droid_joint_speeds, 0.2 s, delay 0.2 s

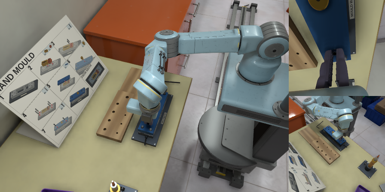R joints -11 96 107 93 136 -136 -118, 420 427 808, 0 0 -100, -100 -2 0, 7. Torso joints 429. Camera 289 852 1520, 21 -58 -79, -95 -33 -1

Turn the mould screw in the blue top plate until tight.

[0.04, -0.25, -0.35, -0.02, -0.13, 0.58, 1.63, 0.99, 0.018]
